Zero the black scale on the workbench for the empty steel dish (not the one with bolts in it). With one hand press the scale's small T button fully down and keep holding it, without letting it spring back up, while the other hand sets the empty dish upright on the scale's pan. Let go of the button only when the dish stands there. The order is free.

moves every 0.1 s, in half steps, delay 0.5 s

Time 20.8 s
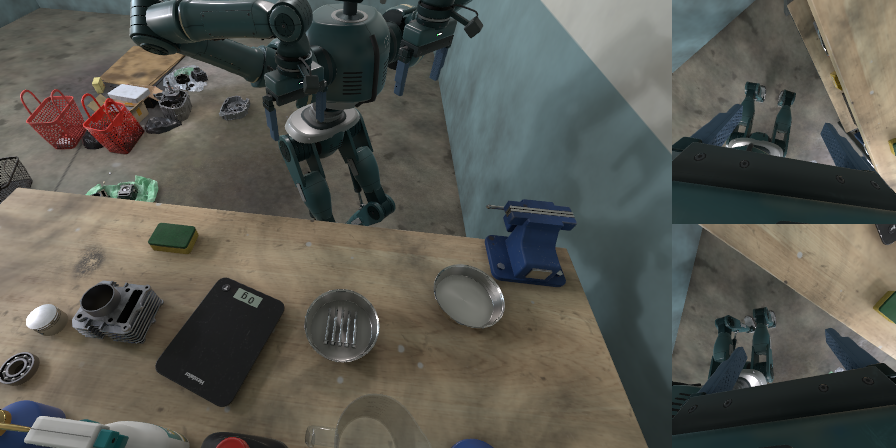C551 R482608401499600500422500437110e413566424 L550592425500600499423499437110e593551485

hold
R501500497
R500498487498504496500
R501492469495510489500
R502488446493516481500
R498486424491522476500e483534492
R491484403488528470500e482542490
R481484383487534466500e481552487
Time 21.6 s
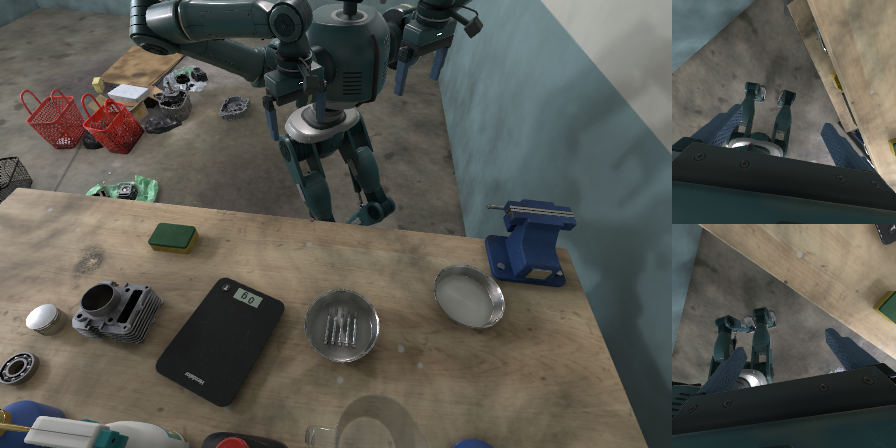C551 R482608401499600500422500437110e413566424 L550592425500600499423499437110e593551485

R470492364487538466500
R457504348487542466500
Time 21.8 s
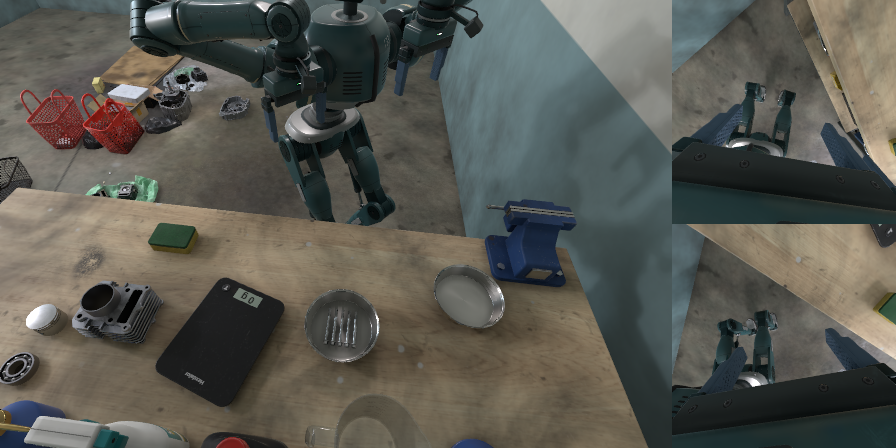C551 R483607398503600499420501440110e412568424 L550592425500600499423499437110e593551485

R444518339488546468500e495572469
R432536333487550473500e504574461
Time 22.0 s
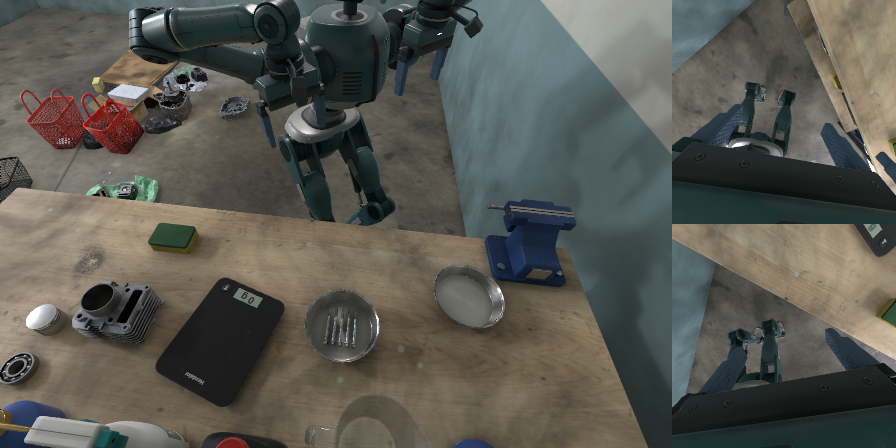C551 R483606391511599495416507446110e410571423 L550592425500600499423499437110e593551485

R428558333491550480500e513572457
R425578336492550488500e522568452
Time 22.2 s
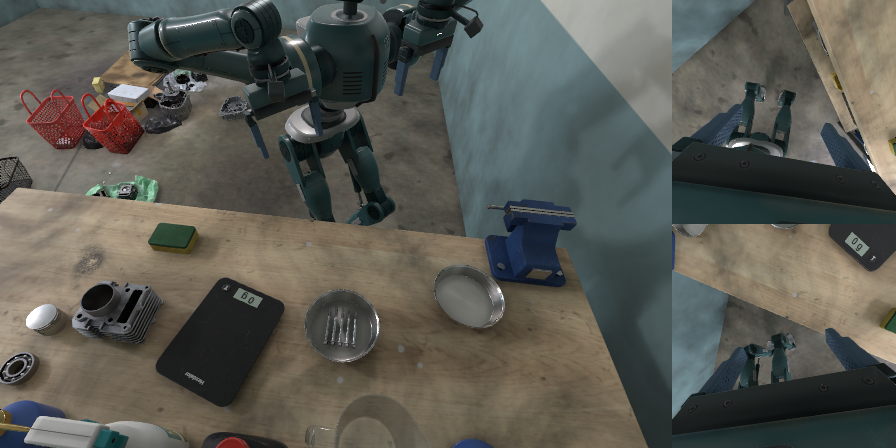C551 R481604379522597489412515456110e408577421 L550592425500600499423499437110e593551485

R425594347494548496500e532564450
R432602362493544503500e539556451
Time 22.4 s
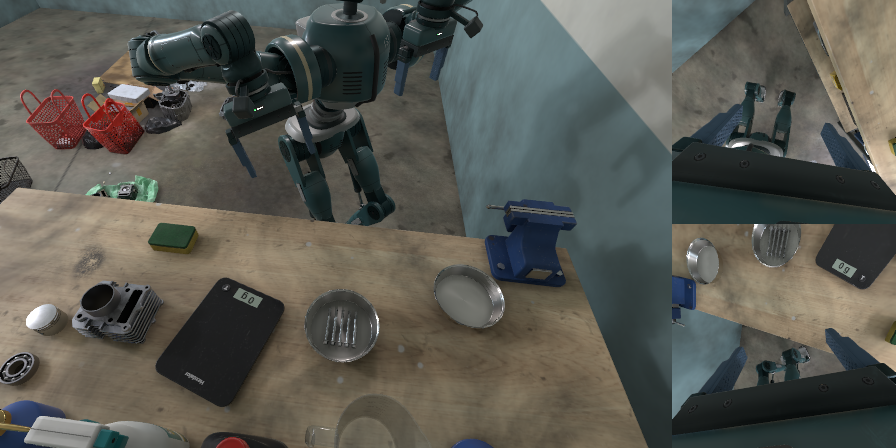C551 R477605363532593481408525468110e407583419 L550592425500600499423499437110e593551485

R439604376494540511500e545544450 Le500500500
R447598390493534519500e552532450
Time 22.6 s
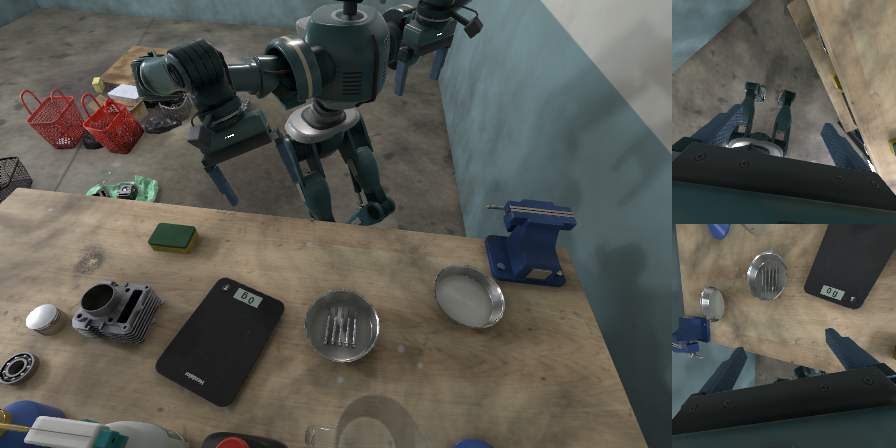C551 R470608346537588472407533484110e407591415 L550592425500600499423499437110e593551485

R451584397492530526500e560524448
R460570413492524530500e562516452
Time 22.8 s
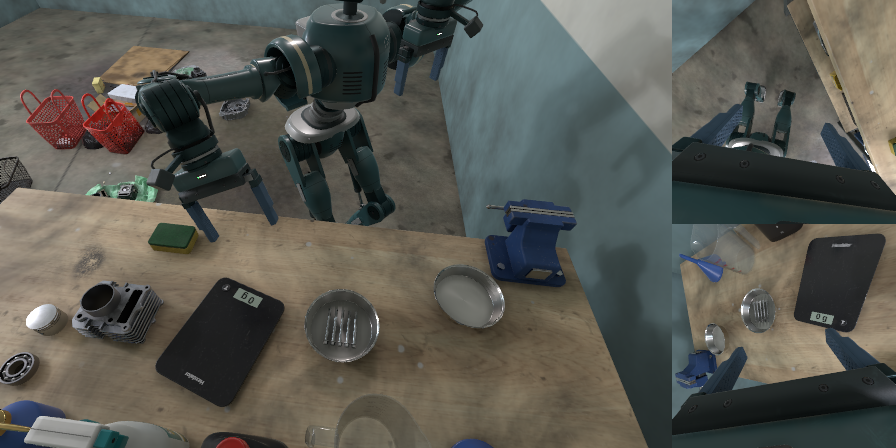C551 R463616329536586463408538499110e410598410 L550592425500600499423499437110e593551485

R464544431490520531500e555508462
R469526442490516531500e554500464
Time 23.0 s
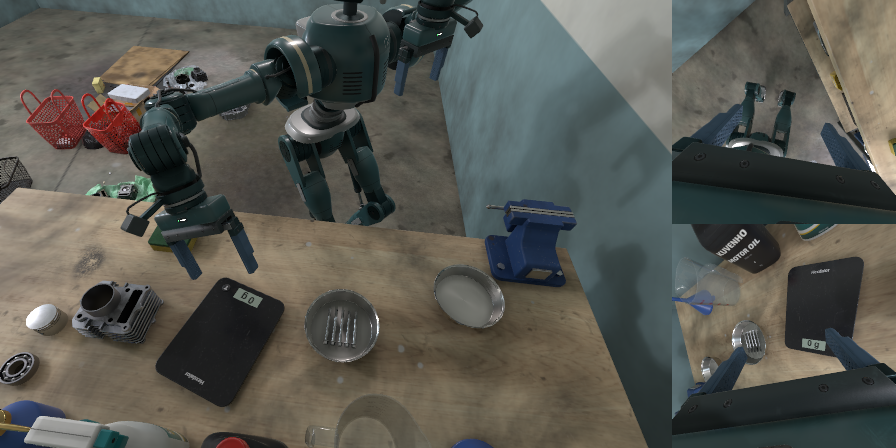C551 R456627314529585457408538513110e414605404 L550592425500600499423499437110e593551485

R471510452489512529500e545496473
R475498459490510527500e542494476
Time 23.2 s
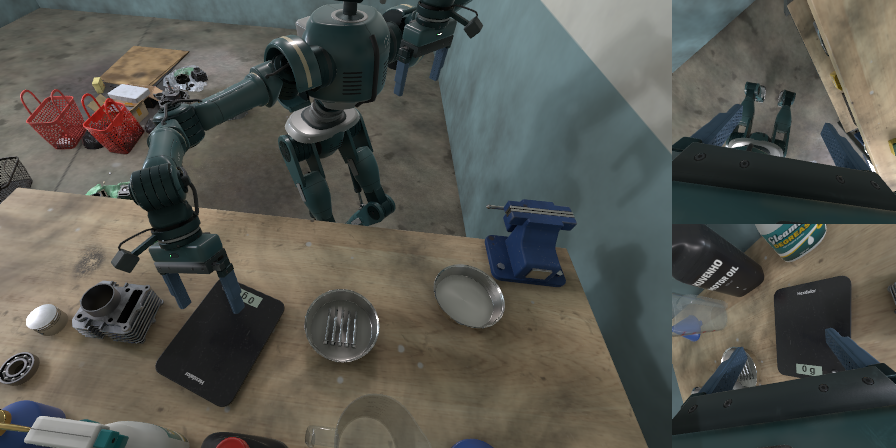C551 R450636303519586452408533523110e419608399 L550592425500600499423499437110e593551485

R479492468491508524500e534490482
R487490477492504517500
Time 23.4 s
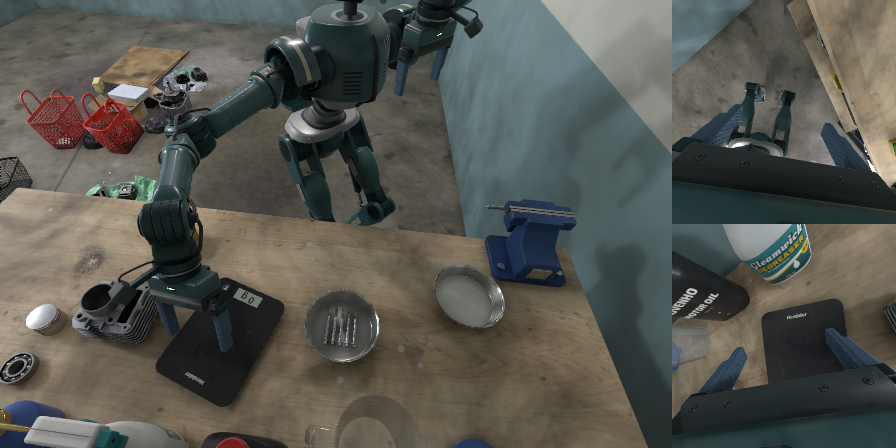C551 R446644294506586449408524530110e426610394 L550592425500600499423499437110e593551485

R492490486496502511500
R495494494498502505500
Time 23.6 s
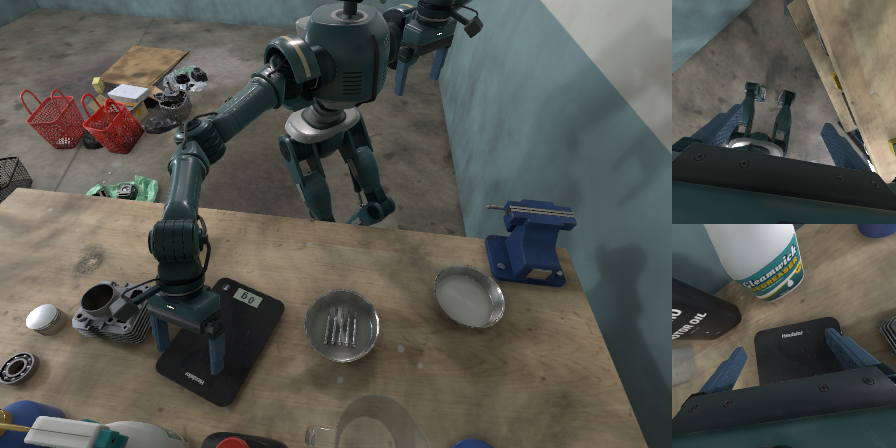C551 R443647287493584446407515535110e432611390 L550592425500600499423499437110e593551485

R499498498
hold
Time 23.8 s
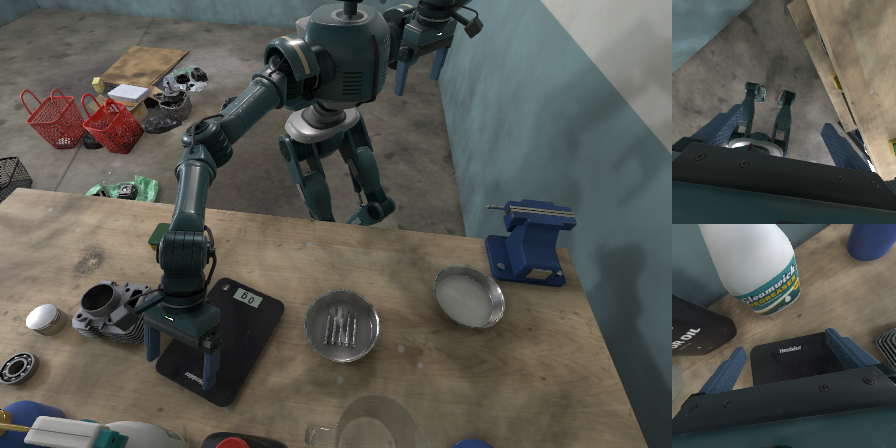C551 R440647283483581444408507538110e436610388 L550592425500600499423499437110e593551485

hold
R497516493498500501500
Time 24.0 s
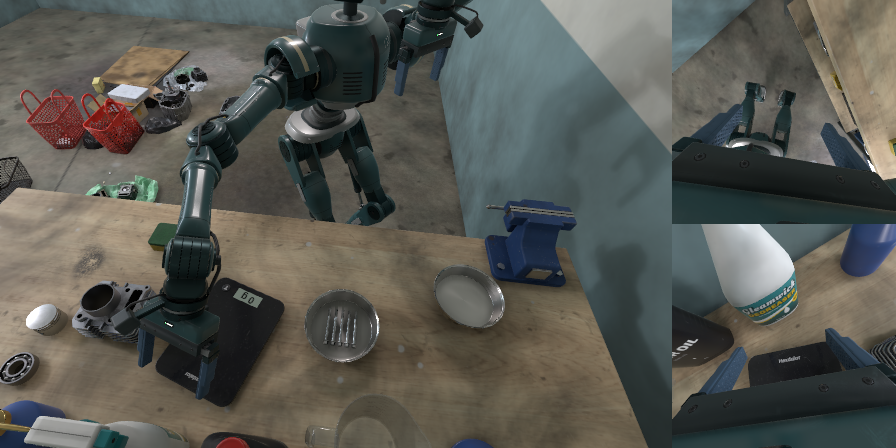C551 R439646280477578442408502539110e439609387 L550592425500600499423499437110e593551485

R495534485495500503500
R493554481493500503500
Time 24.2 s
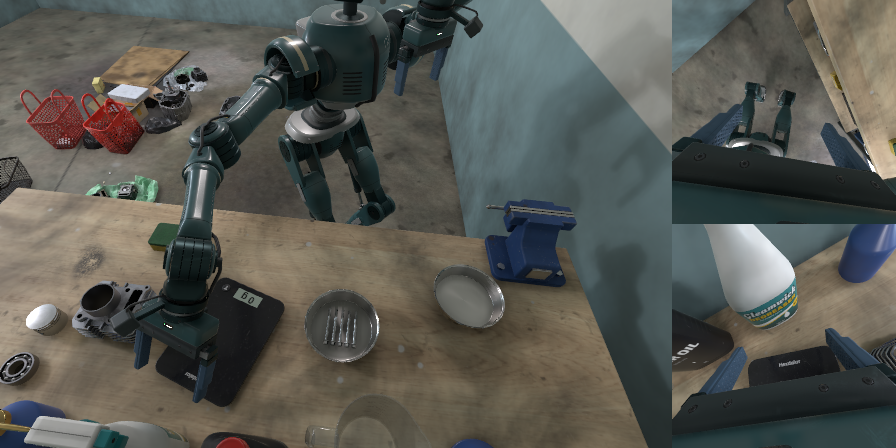C551 R438645279475577441408500539110e440609386 L550592425500600499423499437110e593551485

R493562479493500503500
R494554483493498503500
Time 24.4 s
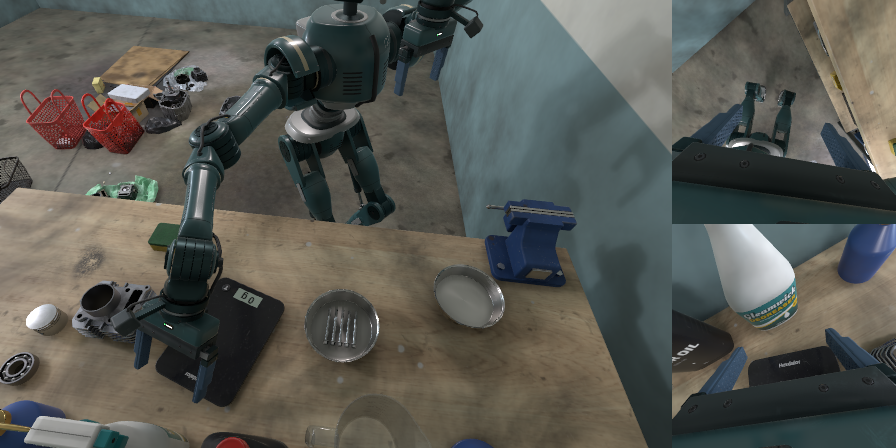C551 R438645279474577441408500540110e440609386 L550592425500600499423499437110e593551485

R498542490
R498530496498500501500
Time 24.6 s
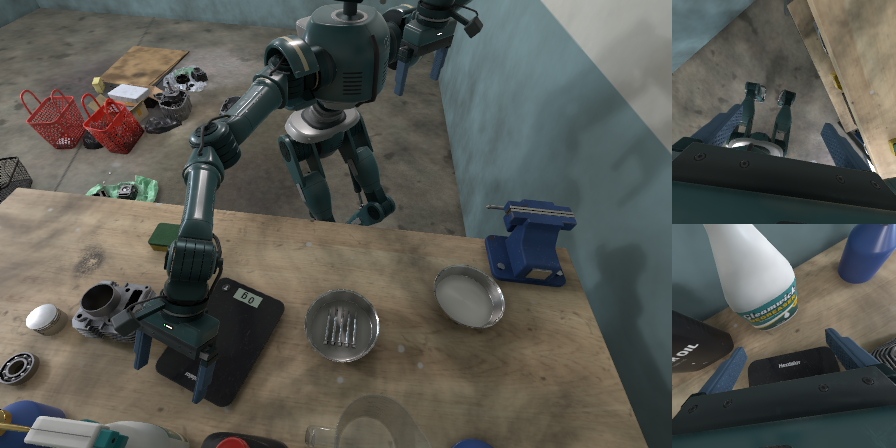C551 R438646279474576441408500540110e441609386 L550592425500600499423499437110e593551485

R502522499
R503510507
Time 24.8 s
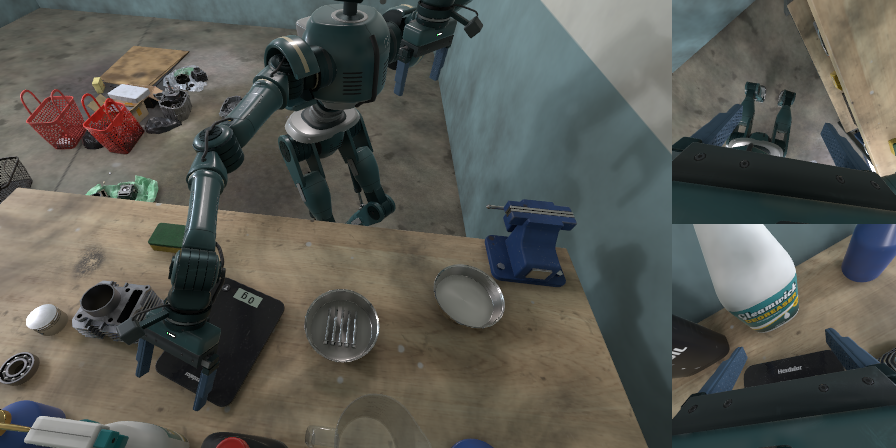C551 R437651277473574439408500540110e442611385 L550592425500600499423499437110e593551485

R506502517
R512498532505500497500
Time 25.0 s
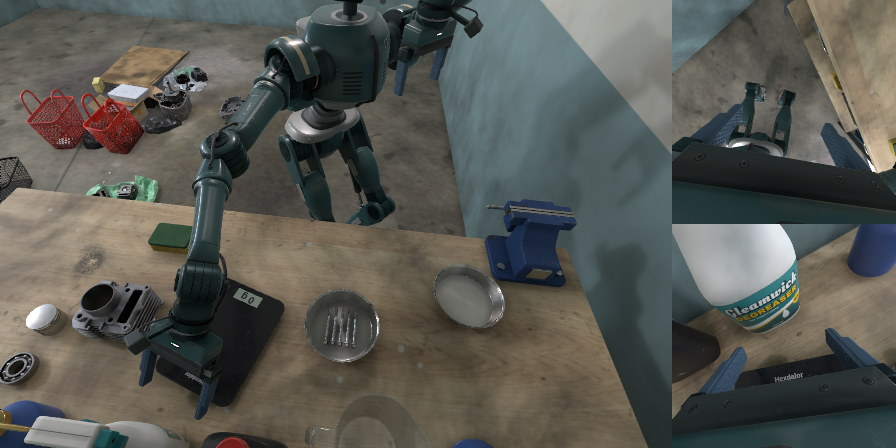C551 R437658275473573437408500539110e445614385 L550592425500600499423499437110e593551485

R521500545511500495500
R529506564516502492500
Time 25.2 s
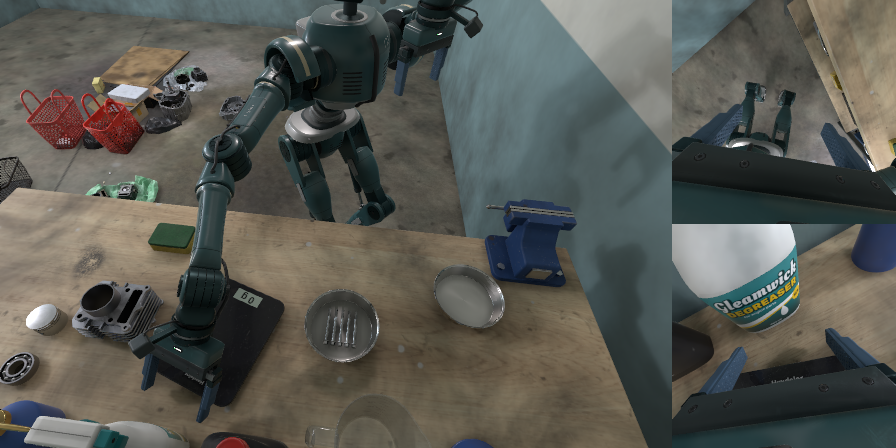C551 R437661274473572436408500539110e446615384 L550592425500600499423499437110e593551485

R529506573518504492500
R518504578520514491500
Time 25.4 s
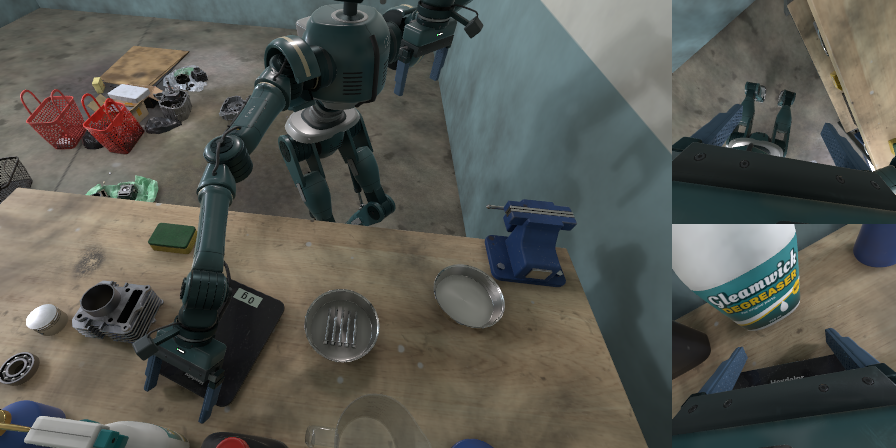C551 R437663275473572436408500539110e445616385 L550592425500600499423499437110e593551485

R509504577520526491500
R506504574519532489500
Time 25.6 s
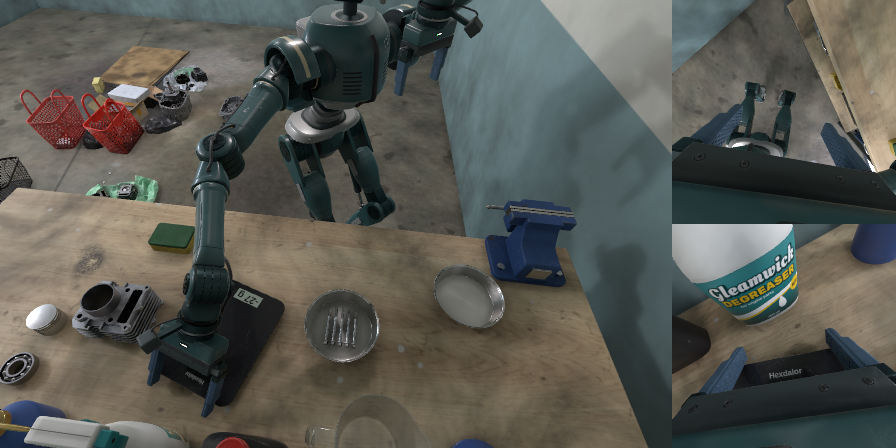C551 R438662278473572436408500538110e440615387 L550592425500600499423499437110e593551485

R507504574517532490500
R512504574517532488500
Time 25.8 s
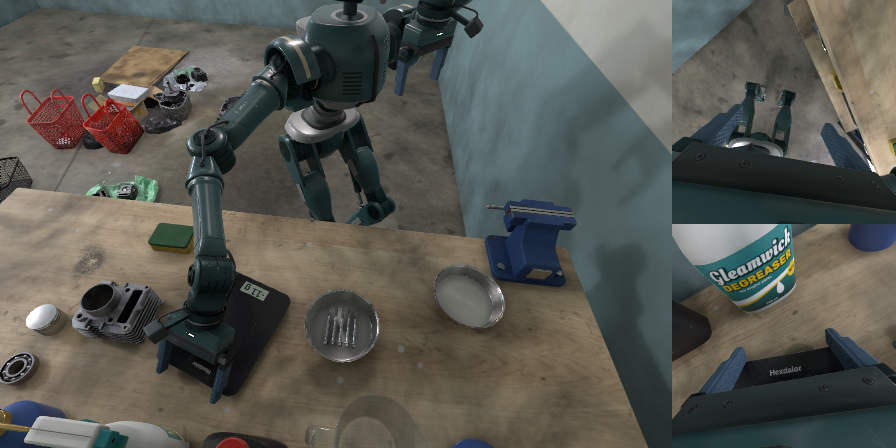C551 R441662284475576440408500539110e435614389 L550592425500600499423499437110e593551485

R516504574517532488500
R526506576516532486500
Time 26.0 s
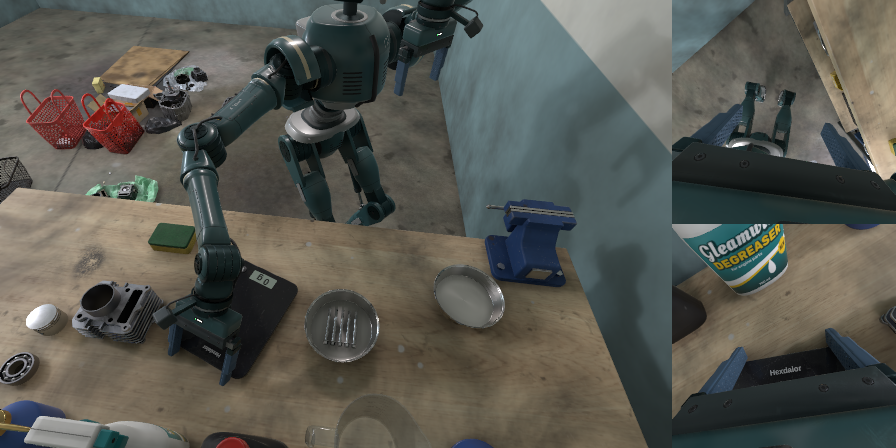C551 R442662290475579444409500541110e430613392 L550592425500600499423499437110e593551485

R531508576516532486500
R539510575514532487500
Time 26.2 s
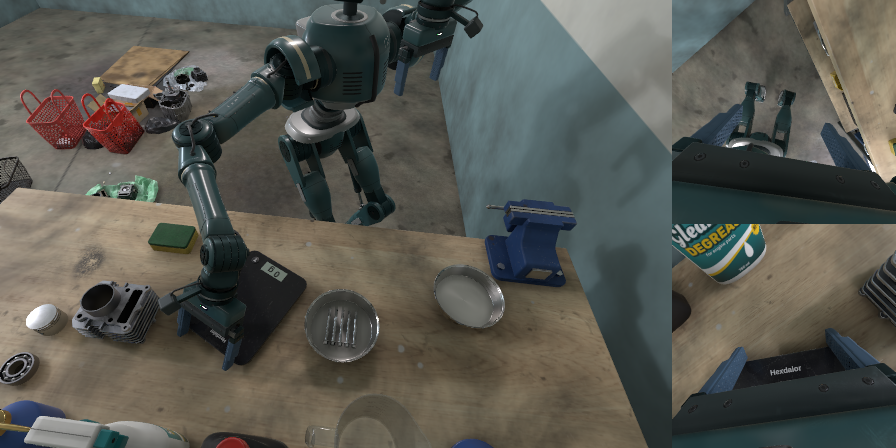C551 R443663300472585455415500553110e427612393 L550592425500600499423499437110e593551485

R542510573511532491500
R543508566506530495500
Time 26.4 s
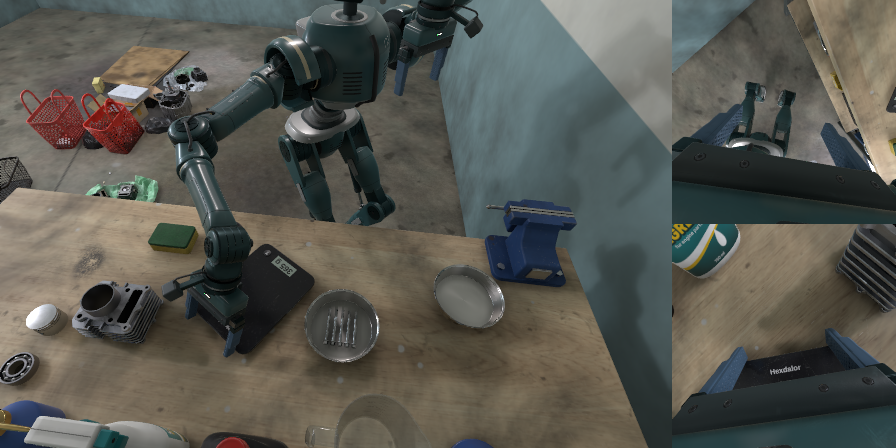C551 R443662307470588462422500563110e425611395 L550592425500600499423499437110e593551485

R541506556505524496500
R536508541505520496500
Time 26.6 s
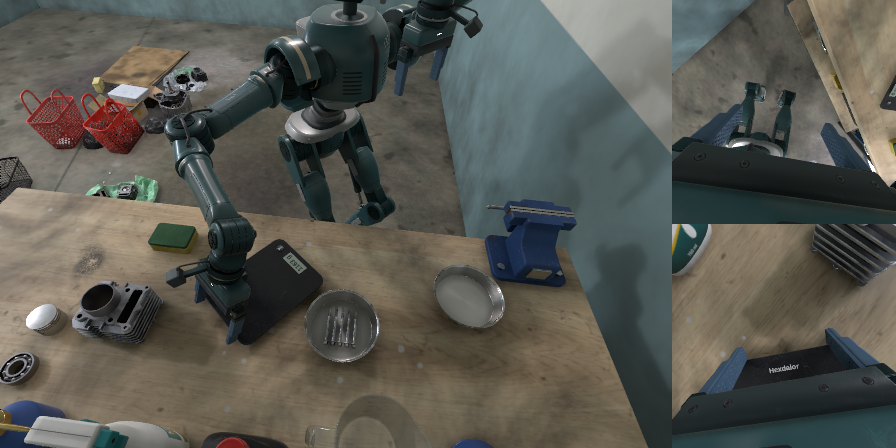C551 R445662314470590470431501572110e423610396 L550592425500600499423499437110e593551485

R529506529503514497500
R520504515
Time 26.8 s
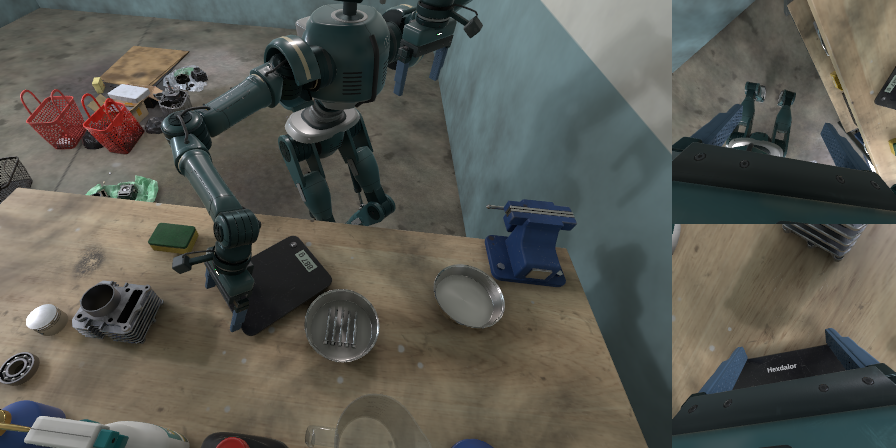C551 R447662322470593477440501580110e422610397 L550592425500600499423499437110e593551485

R516504506
hold
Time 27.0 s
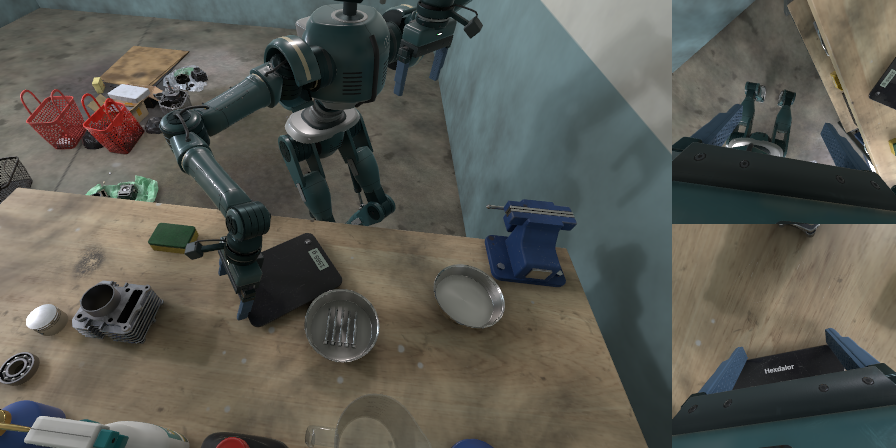C551 R451663329469593481450500586110e421610398 L550592425500600499423499437110e593551485

hold
hold
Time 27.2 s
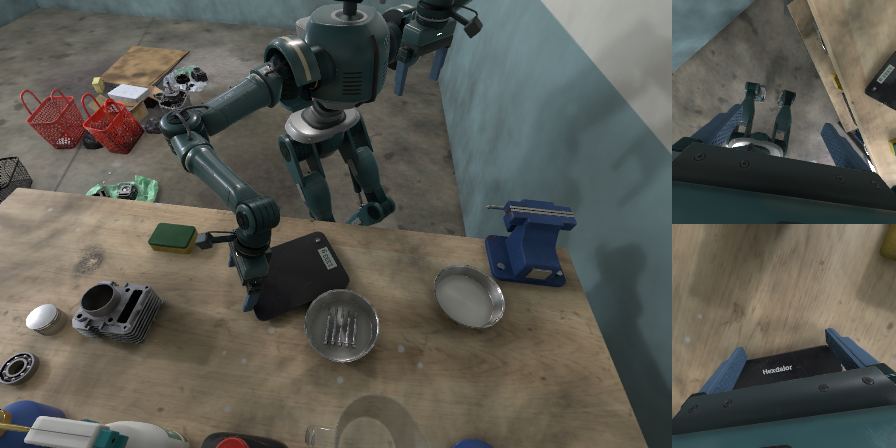C551 R453663333468593484457500590110e421610398 L550592425500600499423499437110e593551485

R514508502
R520510506
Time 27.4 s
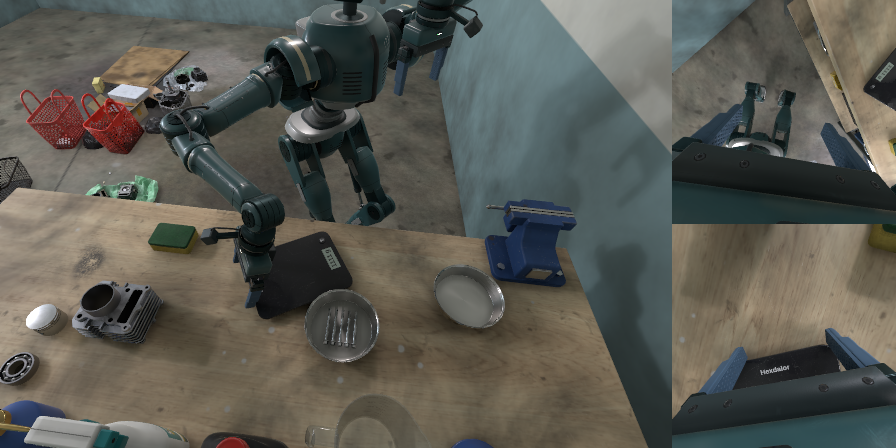C551 R455663335467593486459500591110e421610398 L550592425500600499423499437110e593551485

R528510509
R535510510
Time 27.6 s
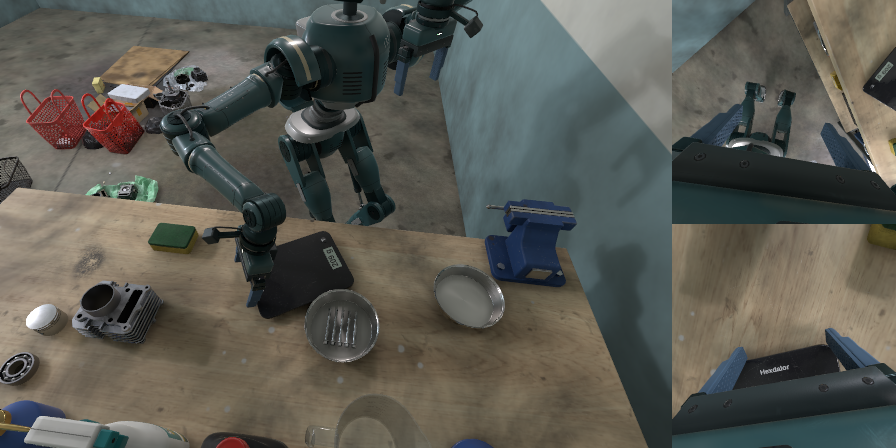C551 R455663335468594486459500591110e421610398 L550592425500600499423499437110e593551485

R533508509
R528506505
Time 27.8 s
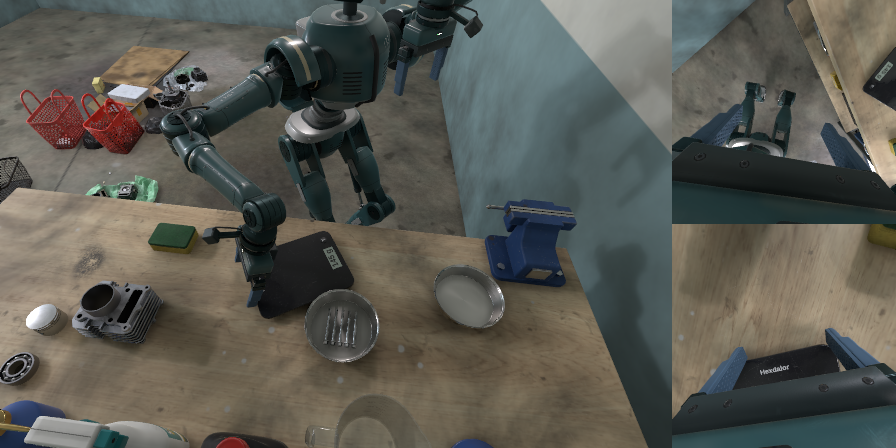C551 R455663335468594486459500591110e421610398 L550592425500600499423499437110e593551485

hold
R515506500
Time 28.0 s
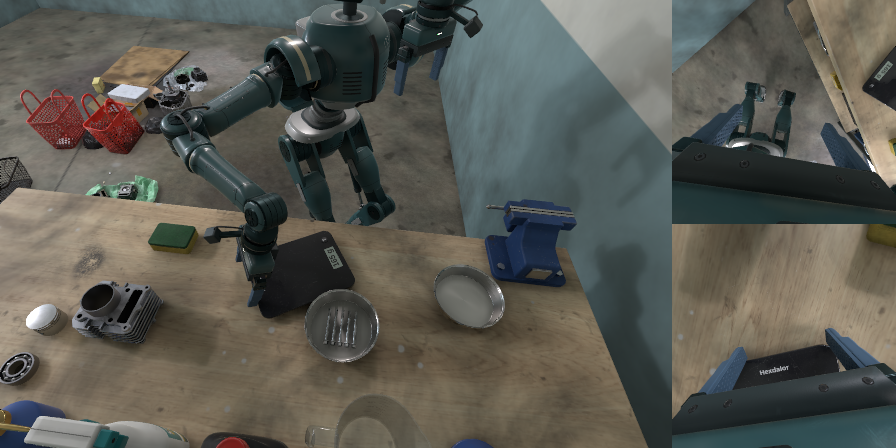C551 R456663336467593486460500592110e421610398 L550592425500600499423499437110e593551485

hold
hold
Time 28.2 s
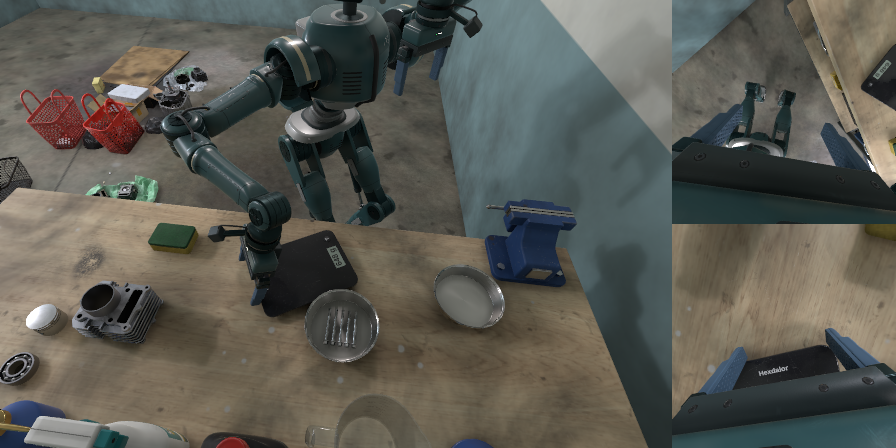C551 R457663336467593485460500592110e422610397 L550592425500600499423499437110e593551485

hold
R501492497
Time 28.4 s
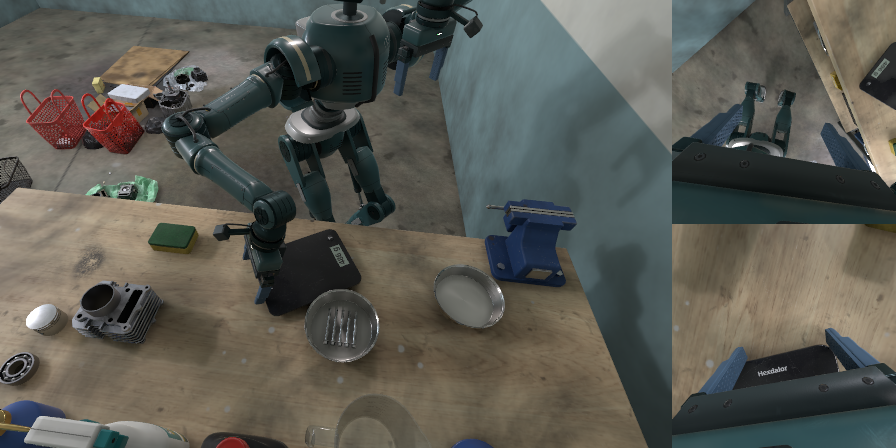C551 R460663337467593485460500592110e422611397 L550592425500600499423499437110e593551485

R501478497501498497460
R512456497500494496460
